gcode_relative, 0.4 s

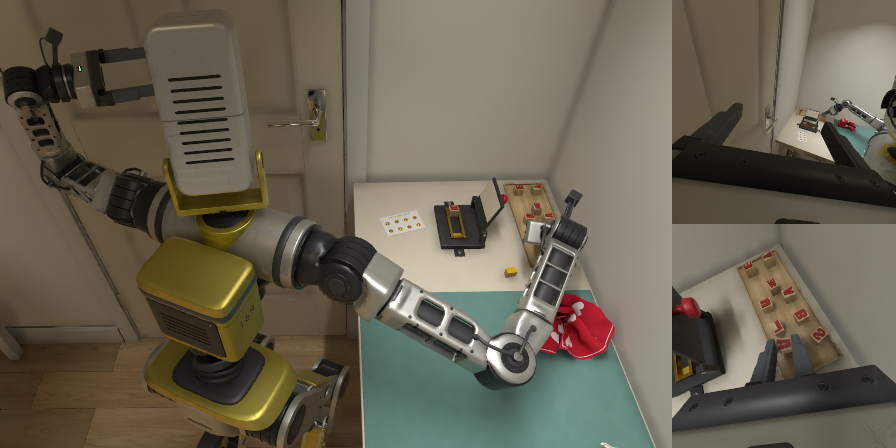R 463 -531 61, 67 11 -73, 16 -99 0, 21. L 215 267 445, 70 -71 -7, -71 -69 -12, 110. Base. Camera -474 -446 974, 63 29 -72, 40 -92 -2

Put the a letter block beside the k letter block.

T1 G91 G1 X5.2 Y41.6 Z71.1 A1.5 B-6.1 C2.1 S0.0
